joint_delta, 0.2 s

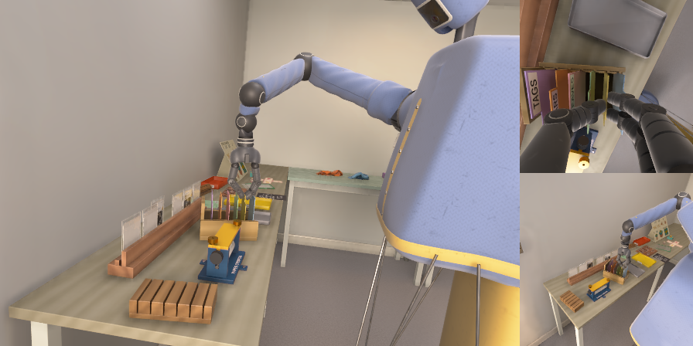R joints 118 36 -123 122 -67 13 -34, 626 -182 161, -5 -3 -100, -89 -45 6, 0, tips 0 -11 176, 15 9 178, -15 9 178. Torso joints 706. Camera 299 844 428, 25 -95 -17, -96 -27 9

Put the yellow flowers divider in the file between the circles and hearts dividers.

R499501500501501499500500t500495500i500504500m500504500
